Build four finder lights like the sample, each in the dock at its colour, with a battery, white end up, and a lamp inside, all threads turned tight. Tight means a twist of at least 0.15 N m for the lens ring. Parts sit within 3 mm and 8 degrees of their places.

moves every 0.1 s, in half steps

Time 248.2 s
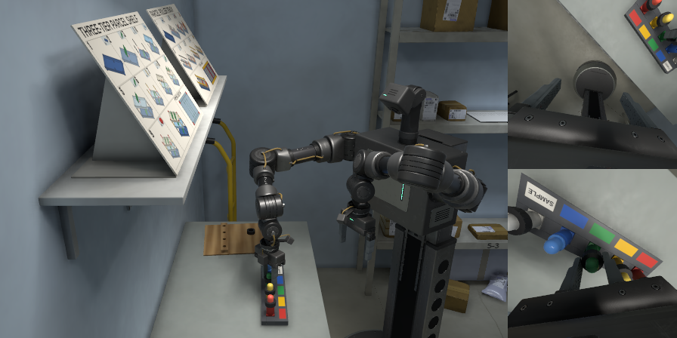C522 R511746595500600500566500425041e506654651 L577694561500600500451500587110e599602508

hold
hold
R502500500500492500500
R502500500500454500500
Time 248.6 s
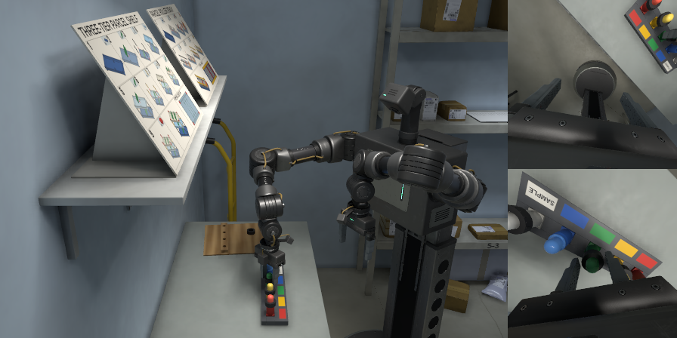C522 R511747595500600500569500428047e506654651 L577694561500600500451500587110e599602508

R500500500500410500500
R500498500500384500500e502470490
R500498500500378500500
R500498500500378500500
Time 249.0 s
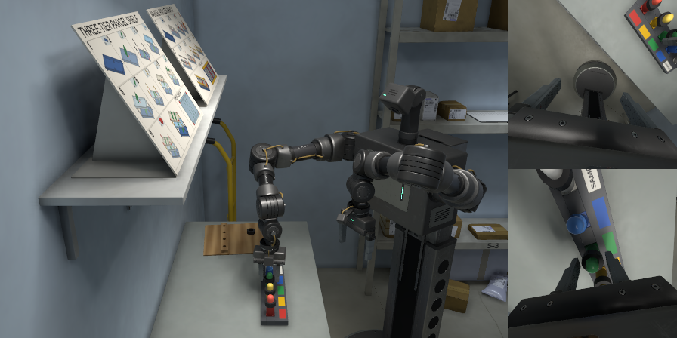C522 R511746595500600500600500497047e507650649 L577694561500600500451500587110e599602508

R500500500500378500500
R500500500500378500500e504470487
R500500500500378500500
R500498500500378500500
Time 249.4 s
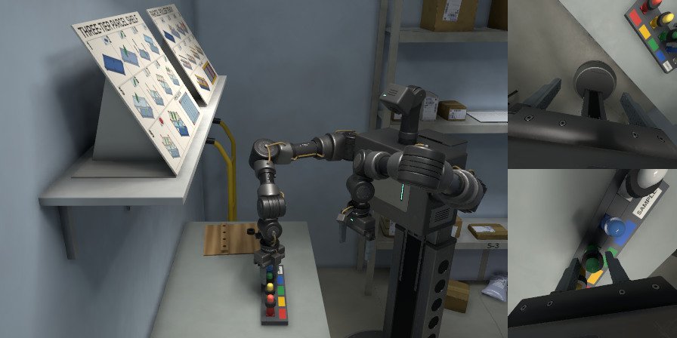C522 R511746595500600500577500564047e508644647 L577694561500600500451500587110e599603508

R502500500500378500500
R500500500500376500500e506468487
R500500502500378500500e506476489
R498498500500378500500e503486494
